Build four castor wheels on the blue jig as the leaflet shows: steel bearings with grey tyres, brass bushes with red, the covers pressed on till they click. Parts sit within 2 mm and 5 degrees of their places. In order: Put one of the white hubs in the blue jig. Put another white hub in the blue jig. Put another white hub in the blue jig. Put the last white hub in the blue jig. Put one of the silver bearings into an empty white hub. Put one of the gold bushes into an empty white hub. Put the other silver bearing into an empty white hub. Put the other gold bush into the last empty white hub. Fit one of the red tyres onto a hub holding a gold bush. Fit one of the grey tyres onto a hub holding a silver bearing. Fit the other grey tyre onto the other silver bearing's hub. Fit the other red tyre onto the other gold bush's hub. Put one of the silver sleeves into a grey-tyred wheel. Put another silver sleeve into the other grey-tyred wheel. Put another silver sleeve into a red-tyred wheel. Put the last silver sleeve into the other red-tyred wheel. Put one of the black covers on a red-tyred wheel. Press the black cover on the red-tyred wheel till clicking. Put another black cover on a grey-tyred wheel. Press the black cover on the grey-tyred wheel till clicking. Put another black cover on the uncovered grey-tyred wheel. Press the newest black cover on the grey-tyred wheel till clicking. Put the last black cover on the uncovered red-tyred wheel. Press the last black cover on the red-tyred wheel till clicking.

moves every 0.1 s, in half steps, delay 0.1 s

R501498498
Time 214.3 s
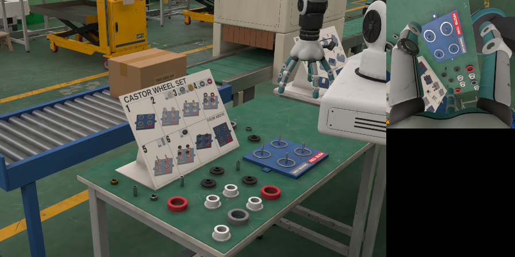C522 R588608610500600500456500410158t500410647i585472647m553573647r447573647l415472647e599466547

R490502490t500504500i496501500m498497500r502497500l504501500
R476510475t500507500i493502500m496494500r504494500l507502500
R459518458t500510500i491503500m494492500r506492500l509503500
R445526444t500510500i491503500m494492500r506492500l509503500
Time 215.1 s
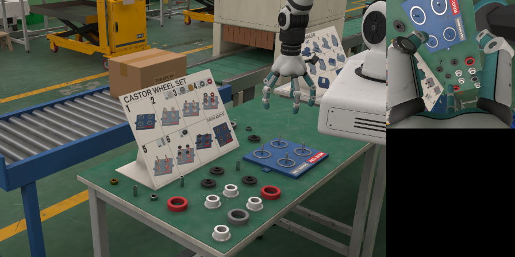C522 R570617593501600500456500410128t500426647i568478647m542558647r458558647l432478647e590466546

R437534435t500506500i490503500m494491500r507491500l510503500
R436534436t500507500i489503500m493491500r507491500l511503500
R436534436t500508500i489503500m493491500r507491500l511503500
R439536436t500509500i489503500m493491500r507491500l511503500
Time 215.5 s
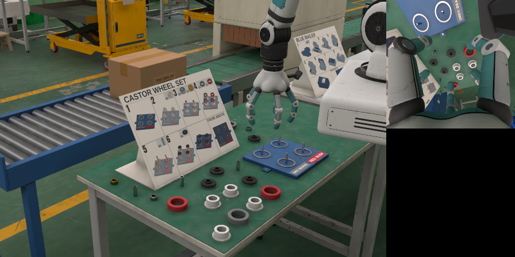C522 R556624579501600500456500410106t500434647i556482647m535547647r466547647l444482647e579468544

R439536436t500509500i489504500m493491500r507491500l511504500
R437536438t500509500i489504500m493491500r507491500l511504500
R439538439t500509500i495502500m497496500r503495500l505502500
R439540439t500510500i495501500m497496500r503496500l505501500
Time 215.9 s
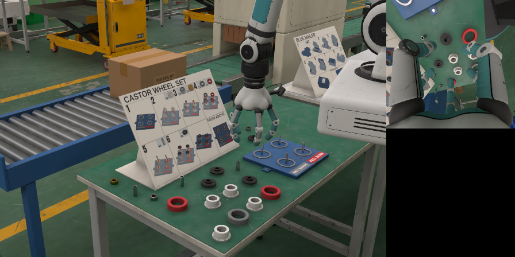C522 R541633565501600500456501410081t500445647i543486647m527537647r474537647l457486647e566473542

R440542440t500510500
R440544440t500506500
R442546442t500502499i498501499m499498499r501499499l502501499
R443548443t500503500i500501500m500500499l500501500
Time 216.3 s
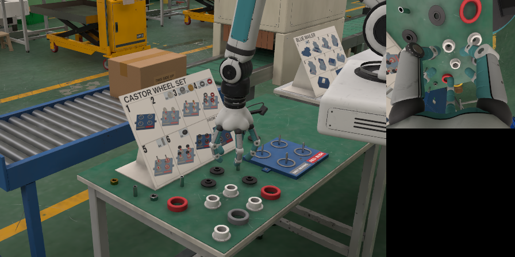C522 R527643552501600500456501410070t500455647i540487647m525534647r475534647l460487647e552481537

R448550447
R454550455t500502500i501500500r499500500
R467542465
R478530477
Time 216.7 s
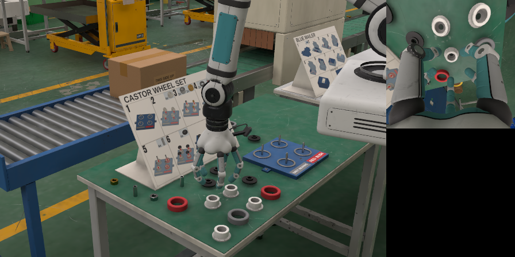C522 R515655541501600500456500410068t500458647i540487647m525534646r476533646l460487647e539492531

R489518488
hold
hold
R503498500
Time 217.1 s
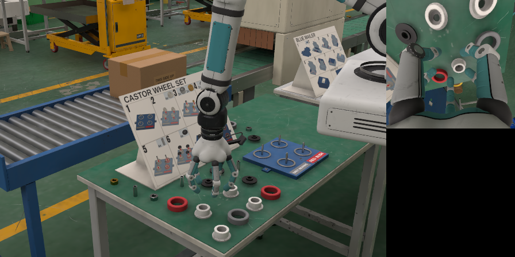C522 R513658539500600500456500410068t500458647i540487647m525534646r475533646l460487647e535496529

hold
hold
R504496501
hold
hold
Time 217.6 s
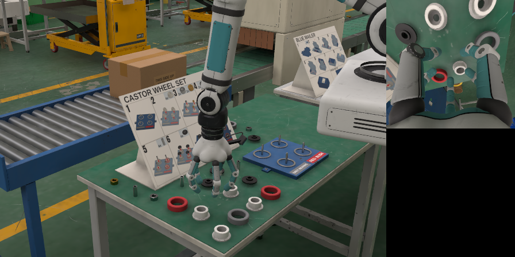C522 R513658538500600500456500410068t500458647i540487647m525534646r475533646l460487647e535496529

R500500497
R491502485
R484506469
R479512457
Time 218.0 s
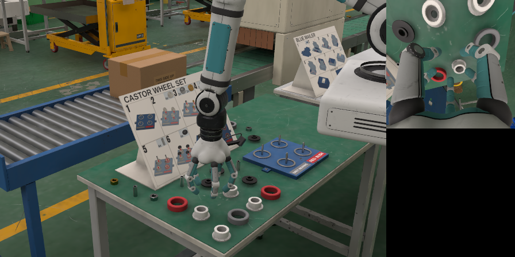C522 R512658536500600500456500410068t500458647i540487647m525534646r475533646l460487647e535497528

R475518451
R479526459
R486532473
R493532486
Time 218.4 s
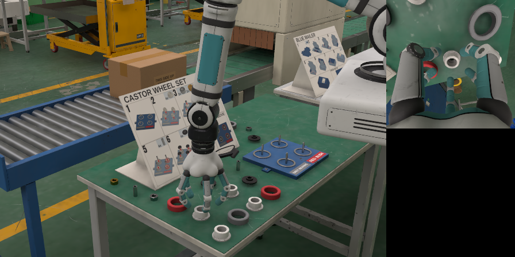C522 R506664527501600500456500410068t500458647i540487647m525534646r475533646l460487647e530501521

R501526496
R502514501
hold
hold
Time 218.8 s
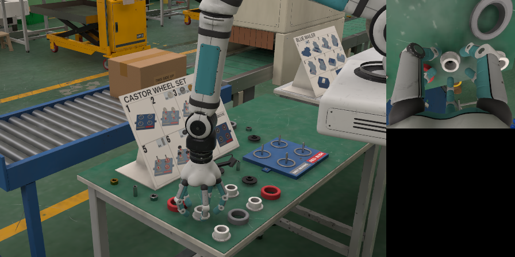C522 R505669525500600500456500410068t500458647i540487647m525534646r475533646l460487647e527506520

R504498501
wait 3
R503498503
hold
hold
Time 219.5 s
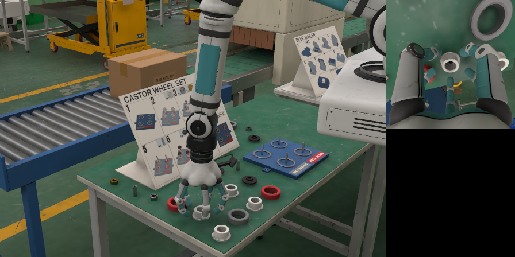C522 R506669526500600500456500410068t500458647i540487647m525534646r475533646l460487647e527506520

hold
R503500500
R503504500
R502506501
R502508501
R502508501
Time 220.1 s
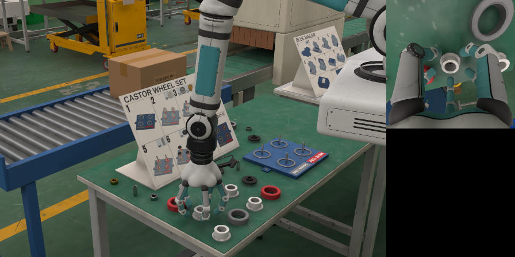C522 R506670526500600500456500410068t500458647i540487647m525534646r475533646l460487647e527507521

R502508501
R500506500l500499500
R500508500
R503508500
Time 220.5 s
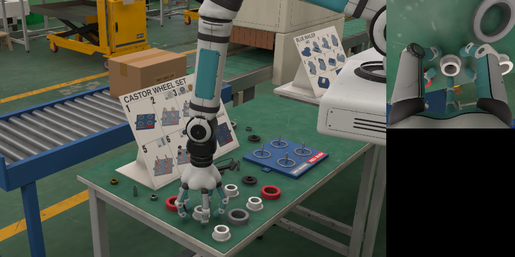C522 R506672526500600500456500410068t500458647i540487647m525534646r475533646l461487647e526509521

R503498500l499500500
Rr500501500l499500500
hold
R504498501
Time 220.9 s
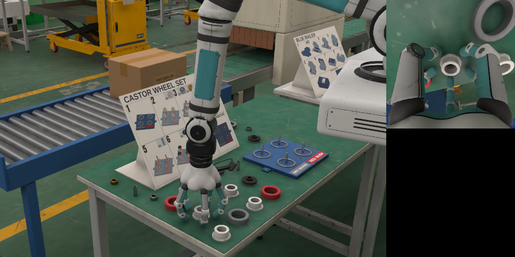C522 R505672526500600500456500410068t500458647i540487646m525534646r475533646l461487647e526509520

hold
hold
R504492501t500501500i499500500r500499500l501500500
R504484501t500505500i495501500m498497500r503497500l504501500
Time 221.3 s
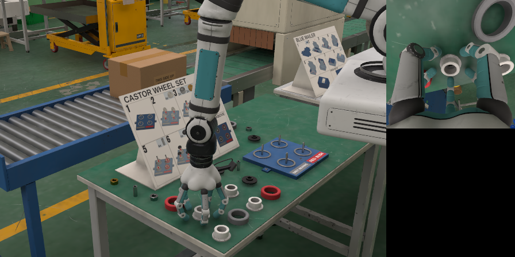C522 R506672526500600500456500410069t500458647i541487647m525534646r475534646l460487646e526509521

hold
Rt500505500i495501500r503497500l504502500
R502498501i497501500m498497500r502497500l503501500
Rt500503499i496501499r502497499l504501499
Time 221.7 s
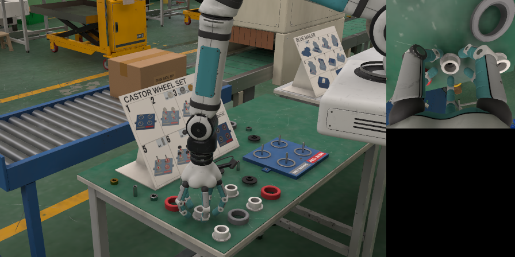C522 R506670526500600500456500410061t500463647i536488646m523532646r478531646l464488646e527508521

Rt500501500i499500500m500500501r500499500l501500500
Rt500504500i497501500m499498500r501498500l503501500
Ri497501501m498497501r502497501l503501501
Rt500504500i496502500m497496500l504501500
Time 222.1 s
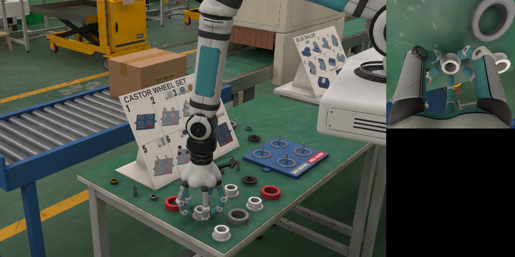C522 R506670526500600500456500410055t500467646i533489646m522530647r479529646l467489646e527508521

Rt500505500i496502500m497496500r502497500l504502500
Ri495502500m497495500r503496500l505502500
Rt500505500i495501500m497496500r503496500l505502500
Rt500505500i495501500m497496500r503496500l505501500
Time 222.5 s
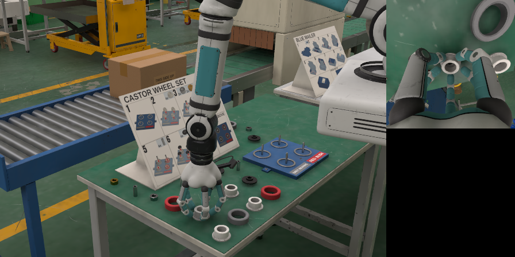C522 R506670526500600500456500410044t500472646i528491647m518525647r482525647l472491647e527508521

Rt500505500i495502500m496496500r503496500l505501500
Rt500505500i495502500m497496500r503496500l505502500
Rt500501500i495502500m498498500r503496500l505502500
Rt500502499i497501499m498497499r502497499l503501499
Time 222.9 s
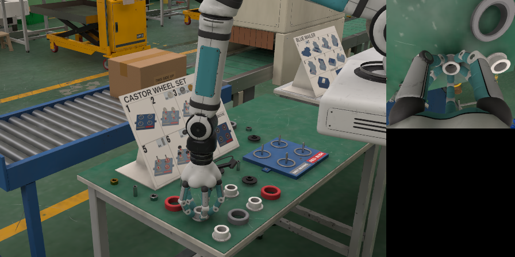C522 R506670526500600500456500410036t500476647i524492648m516522648r484521648l477492647e527508521

Rt500506497i491503496m494492496r505493496l508503496
Rt500510495i486505492m491487492r509488492l513504492
R502496501t500511494i484505491m490486491r510487491l515505491
R502474501r509487492l514505492
R505448504t500510495m491487493r509488493l514505493
R515430520i485506492
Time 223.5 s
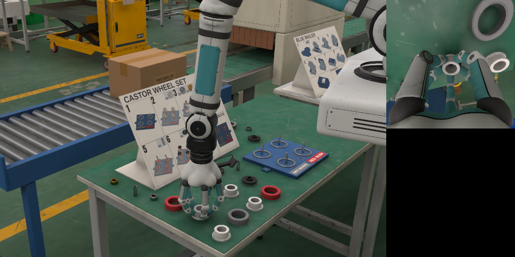C522 R506668526500600500456500410033t500477646i523492647m515521646r485520646l478492646e528506520

R525424542
R540442564
R552466582
R556486593
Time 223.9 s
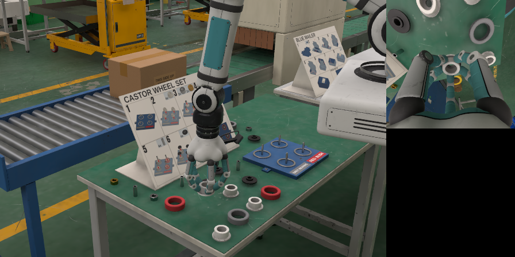C522 R511653534500600500456500410033t500477646i523492647m515521647r485520646l478492646e536492525

R557496594
R558500592
R557498591
R556498593
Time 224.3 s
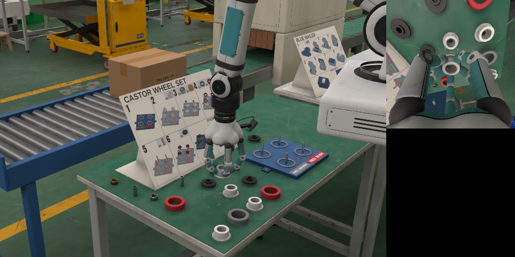C522 R523652555500600499456499410033t500477646i523492647m515521647r485520646l478492646e546490541

R556498593
R556500593
R557500591
R557498591
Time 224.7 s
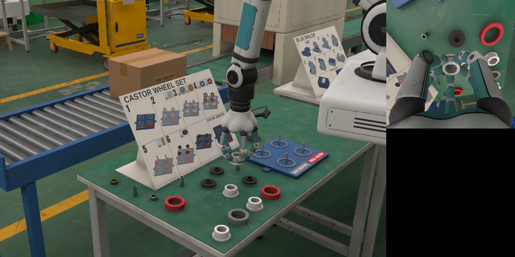C522 R536652575500600499456499410033t500477646i523492647m515521647r485520646l478492646e556491554

R557498591m492486492r510489493
R556500593
R555500590
R552500582
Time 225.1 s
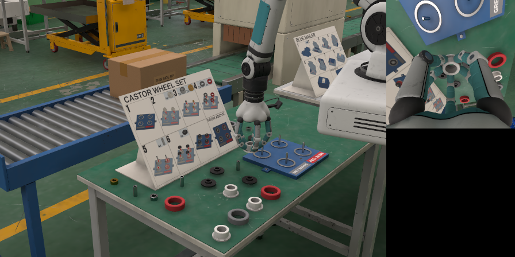C522 R548652596500600499456499410033t500477646i523492647m515521646r485520646l478493646e568494565

R547502572
R535506555
R523508535
R510504516
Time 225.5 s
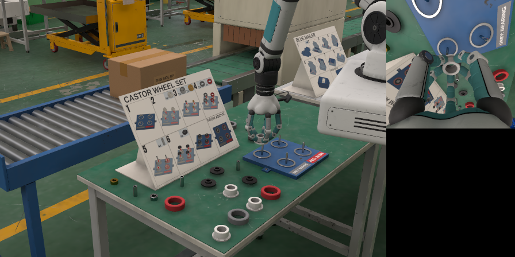C522 R558653612500600499456499410033t500477646i523492647m515521646r485520646l478493646e576499572

hold
hold
hold
hold
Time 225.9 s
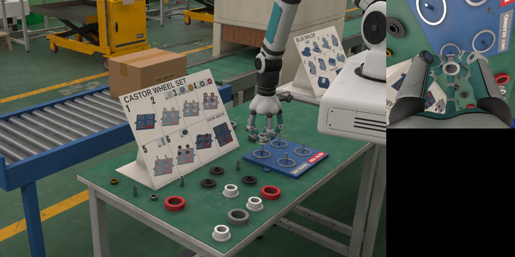C522 R560654615500600500456500410033t500477646i523492647m515521646r486520646l478493646e577500573

R500498497
R498498496l513504494
hold
hold
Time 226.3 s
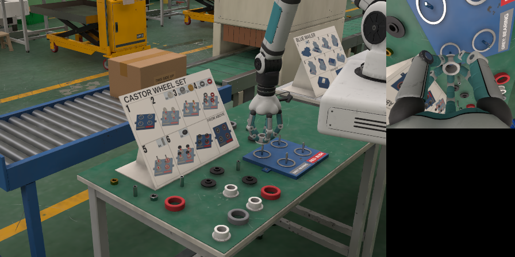C522 R559654614500600500456500410033t500477646i523492647m515521646r485520646l478493646e577500573

hold
R503502500
R505508504
R503518503
R502524501
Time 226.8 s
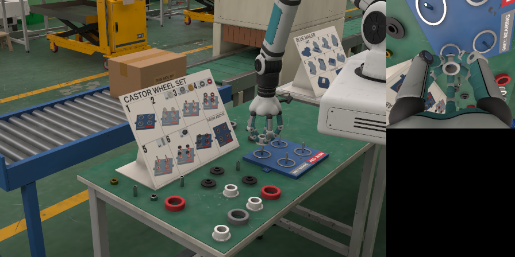C522 R560655615500600500456500410033t500477646i523492647m515521646r485520646l478492646e577501573

R501530498
R501532498
R501530498
R501526498
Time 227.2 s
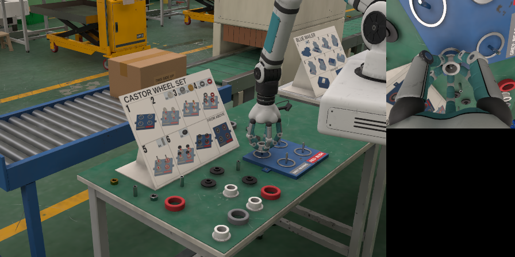C522 R560663615500600500456500410033t500477646i523492647m515521646r485520646l478492646e576506576

R501520498i484507491
R501512498
hold
R500500497
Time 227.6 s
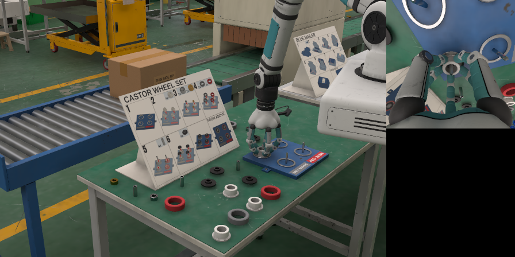C522 R560667615500600500456500410033t500477646i523492646m515521646r486520646l478492646e575511577

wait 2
Rt500507497i488505494m494489495r507491495l510503495
Rt500503499i496502498m498496498r502497498l504501498
Rt500499500i501500500m500501500r500501500l499500500
hold
Rt500499500m500501500r500501500l499500500
Ri501500500m501500500r500501500
Rt500497500i502499500m502502500r498502500l497499500
Rt500492500i507498500m504505500r496505500l493498500
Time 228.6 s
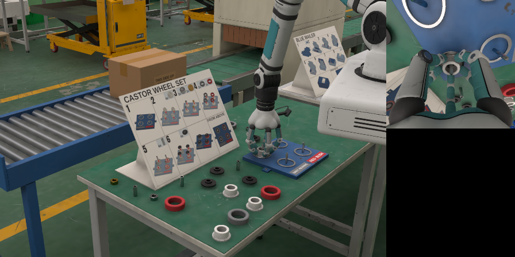C522 R560667615500600500456500410037t500475646i525491647m516523647r484522646l476492646e575511577

Rt500492500
R501498498m502503500r498503500
Rt500498500r499501500
hold
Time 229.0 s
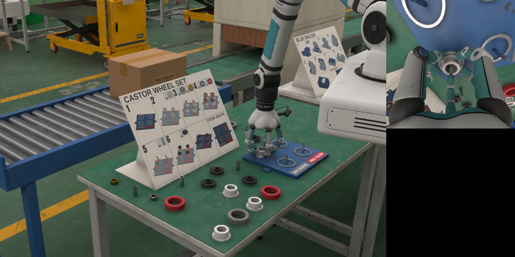C522 R560667615500600500456500410050t500467646i531490647m520527647r481526646l469490646e575511577

R501494498
R501474498
R499450494
R488438474
R474440447
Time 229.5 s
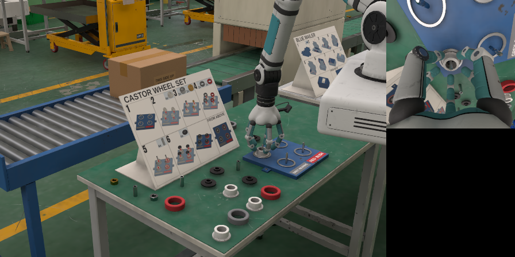C522 R560661615500600500456500410050t500467646i532489647m520527647r481526646l469490646e576506575

R460460423
R452484408
R451496402
R451498402
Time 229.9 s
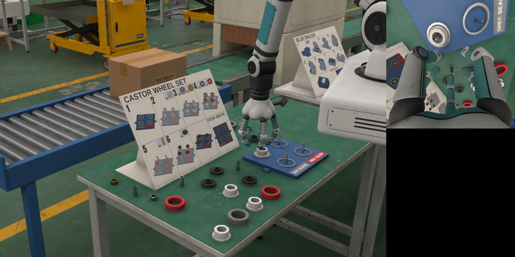C522 R551653599500600500456500410050t500467646i532489647m520527647r481526646l469490646e569495567

R451498402
R451498402
R451502402
R451508405
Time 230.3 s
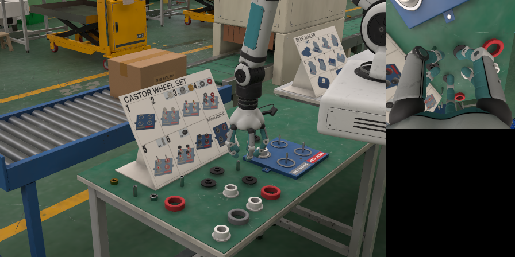C522 R539653578500600500456501410050t500467646i532489647m520527647r481526646l469490646e558492556

R456518415
R465528427
R477532452
R489530478
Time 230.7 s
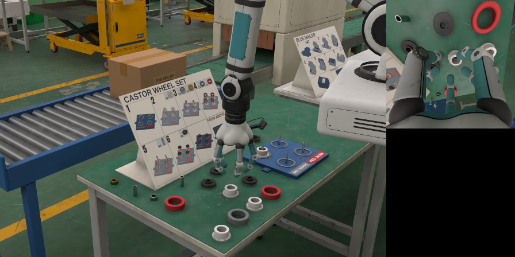C522 R529657559501600500456501410050t500467646i532489647m520527647r481526646l469490646e546495546

R498518493
hold
hold
hold
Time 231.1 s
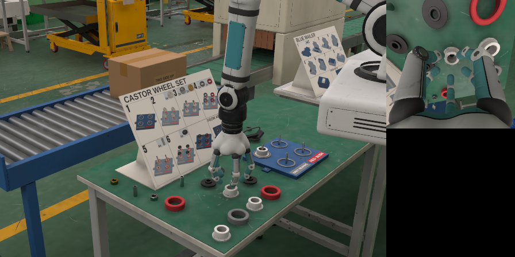C522 R528661556500600500456500410050t500467646i532490647m520527647r481526646l469490646e543498545

hold
R502498501
R503498503
hold
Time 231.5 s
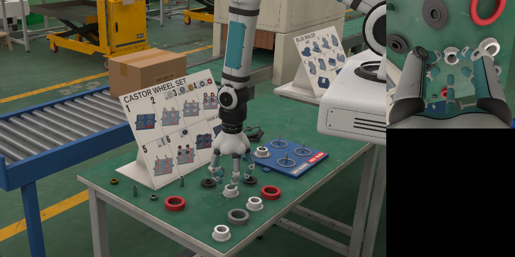C522 R528661556500600500456500410050t500467646i532490647m520527647r481527646l469490646e543498545

hold
hold
R507520498
R508540496
R507540498
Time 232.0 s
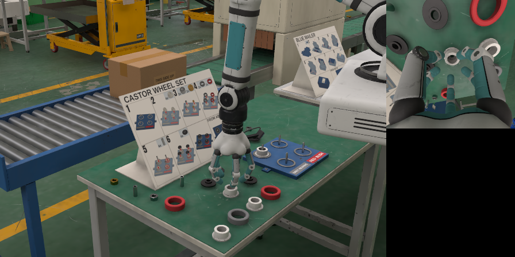C522 R528663556500600500456500410050t500467646i532490647m520527647r481526646l469490646e542500546

R503528500
R503514500
R503504500
hold
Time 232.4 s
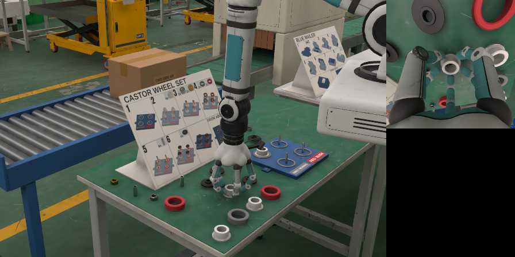C522 R529670556500600500456500410050t500467646i532490647m520527647r481526646l469490646e540506548

hold
Rt500501500i498501500m499498500r501499500l501501500
Rt500505500i495502500m497496500r503496500l504502500
Ri495502500m497496500
Rt500505500i495502500m497496500r503496500l505501500
Rt500505500i494502500m497496500r503496500l505501500
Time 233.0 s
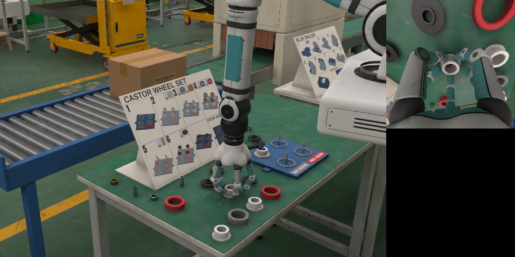C522 R529670556500600500456500410043t500471646i528491647m518524647r483524646l472491647e540506548

Rt500504500i494502500m497496500r503496500l505501500
Rt500505500i494502500m497496500r503496500l505502500
Rt500501500i497501499m498498499r501499499l502501499
Rt500505497i492503495m495494496r504494496l507502496
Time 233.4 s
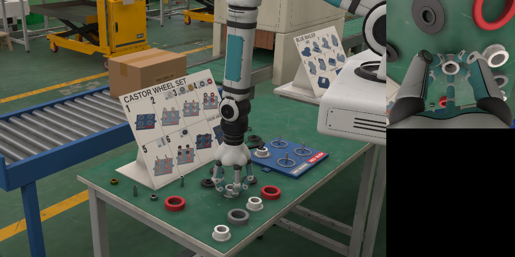C522 R529670556500600500456500410035t500475647i524492648m515521648r485521647l476492647e540506548

Rt500508495i486504492m492489493r508489493l512504493
R500496500t500511495i484505491m491487492r510487492l515505492
R502474501
R506450502t500510496r509488493
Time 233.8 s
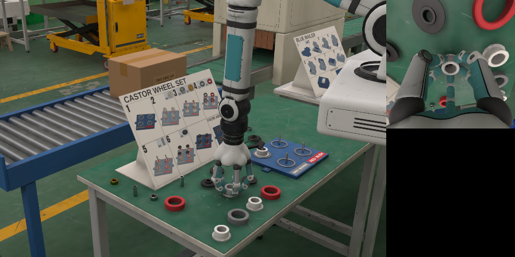C522 R529669556500600500456500410033t500476646i523493646m514520646r485520646l477492646e540506548

R520430514
R535424529
R554442547
R570468563
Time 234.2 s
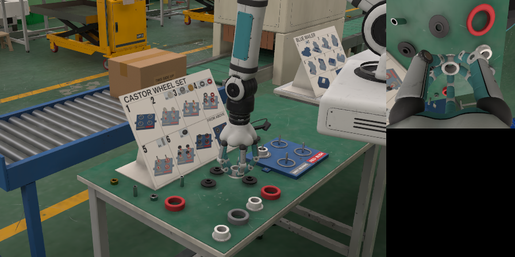C522 R534654560500600500456500410033t500476646i523493646m514520646r485520646l477493646e548493547

R576486571
R579496571
R580498569
R580498569
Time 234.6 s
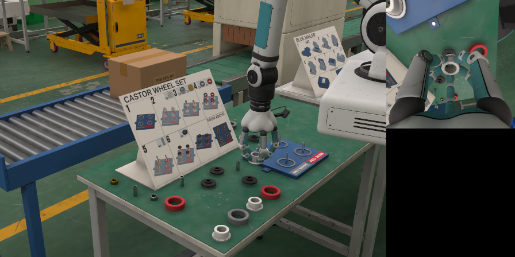C522 R551652576500600500456499410033t500476646i523493646m514520646r485520646l477493646e562489557

R580500569
R578502569
R571504564
R563506555
